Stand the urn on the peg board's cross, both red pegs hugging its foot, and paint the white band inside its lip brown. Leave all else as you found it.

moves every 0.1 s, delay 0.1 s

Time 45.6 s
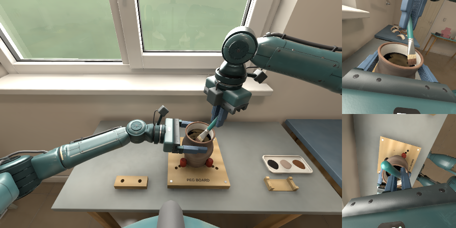C540 R536576330500600501552501415011e603534298 L528593331599513501501501400093e410583289 E500540

R496501518499450499500e486499509
R492501517499450499500e485497509
R488500515500450499500
R486500512500450499500
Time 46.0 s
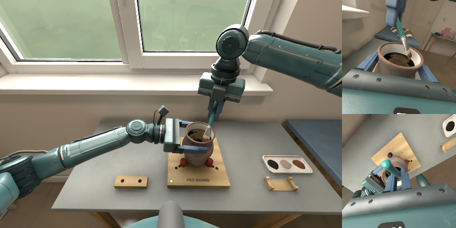C540 R535576337499600501592501460012e598535300 L528594331599513501501501400093e411583289 E500540

R484500510500450499500
R483501507500450498500
R482501503501451498500
R482501500501450499500e484499507
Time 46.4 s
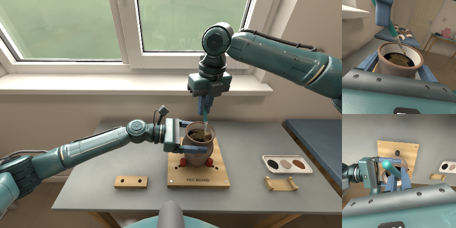C540 R526575342499600500593501538012e591536305 L528593331599513501501500400093e411583289 E500540

R482501497501450499500e487498505
R483501494501450499500e486497505
R484500491501450499500
R486500488501450499500
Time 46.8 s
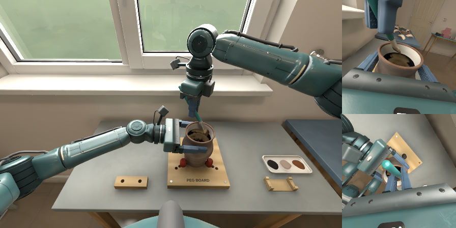C540 R518576340499600500545501589012e584535307 L528594331599513501501501400093e411583289 E500540

R489500486501451500500
R491500483501450500500
R494500482501450500500e501501500
R497500481500450500500e503499499
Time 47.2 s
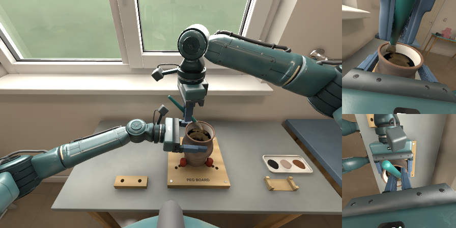C540 R513575334500600500477500597012e582536308 L528593331599513501501501400093e410582289 E500540

R501500481500451500500e506500498
R505500481500450501500e509503497
R508500482500451501500e515493494
R510500483500451501500e517492493
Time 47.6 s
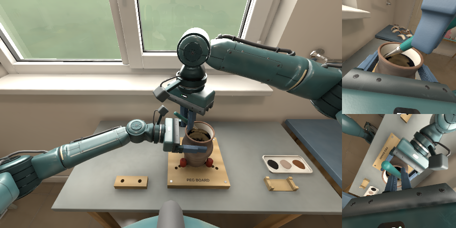C540 R514576325501600500419501558011e584537307 L527594331599513501501501400093e410583289 E500540

R513500485500451501500e516497493
R516500488500450501500
R518500490500451501500
R519499492500451501500
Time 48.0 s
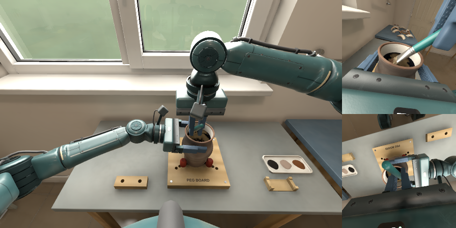C540 R519576319500600500400500491011e591535304 L527594331599513501501501400093e410583289 E500540

R520500493499453500500
R520500495500464500500
R517500496499478500500
R511500498500490500500
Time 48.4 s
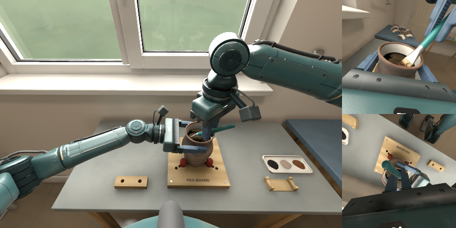C540 R528576316500600501425501434011e599538300 L528594331599513501501501400093e410583289 E500540

R504500499500497500500
R500500500
hold
R500500504
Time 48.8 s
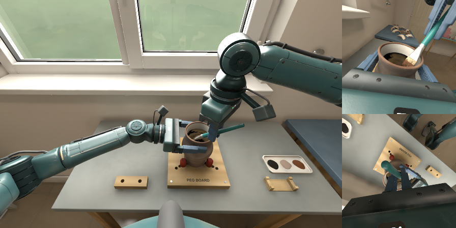C540 R530576316500600500431500427011e601539299 L528594331599513501501501400093e410583289 E500540

R499498521e495495503
R498497536500501500500
R501497530500504500500
R506499513501508500500
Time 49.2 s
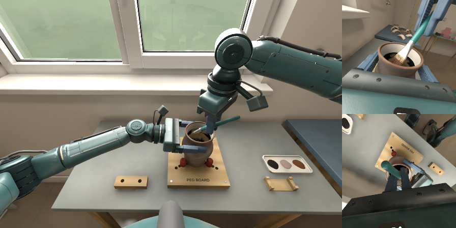C540 R530575324500600500431500428011e599537300 L528593331599513501501501400093e410583289 E500540

R509499501502515500500
R508500496501523500500
R506500492501531499500
R502500488501536499500
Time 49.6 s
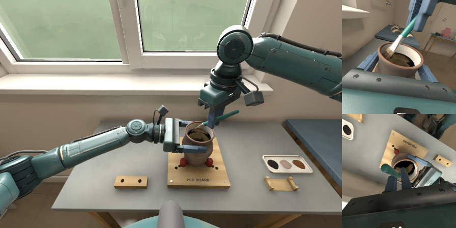C540 R532575326499600500418499443011e601537299 L528593331599513501501501400093e410583289 E500540

R497500486501543499500
R492500485500548499500e498492501
R487500486500551499500
R484500490500551499500
